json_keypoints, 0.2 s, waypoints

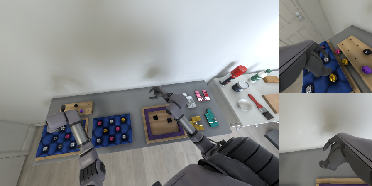R 438 -271 152, 39 63 -67, 79 -61 -11, 22, tips 15 21 125, 23 72 126, 5 43 74, -11 40 66, -27 38 59. L 581 351 114, 9 -7 -99, -38 -92 3, 22, tips 15 -21 125, 23 -72 126, 5 -43 74, -11 -40 66, -27 -38 60. Base. Camera 214 -33 802, 39 -24 -89, -52 -85 0
{"right": {"points": [391.0, -346.7, 232.3, 421.4, -258.4, 154.0, 454.8, -284.0, 149.5], "thumb": [15.2, 20.6, 124.5], "index": [22.8, 72.4, 125.8], "middle": [5.0, 43.5, 73.9], "ring": [-11.3, 39.7, 65.7], "little": [-27.0, 37.6, 59.4]}, "left": {"points": [570.6, 359.5, 233.3, 572.9, 331.8, 114.7, 589.1, 370.9, 113.4], "thumb": [14.5, -20.5, 124.8], "index": [22.7, -72.3, 125.7], "middle": [5.0, -43.3, 74.2], "ring": [-11.3, -40.2, 65.8], "little": [-27.1, -37.7, 59.5]}, "base": [0.0, 0.0, 0.000]}

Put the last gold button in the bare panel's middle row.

{"right": {"points": [390.9, -346.7, 232.1, 421.2, -258.3, 153.9, 454.4, -283.8, 149.4], "thumb": [15.3, 20.7, 124.5], "index": [22.5, 72.5, 125.8], "middle": [5.0, 43.8, 73.2], "ring": [-11.5, 39.8, 65.1], "little": [-27.2, 37.9, 59.1]}, "left": {"points": [603.6, 344.9, 199.6, 600.2, 322.6, 79.8, 613.2, 363.4, 79.5], "thumb": [14.2, -20.5, 124.9], "index": [22.5, -72.4, 125.7], "middle": [5.0, -43.2, 74.1], "little": [-27.3, -37.6, 59.6]}, "base": [0.0, 0.1, 0.000]}
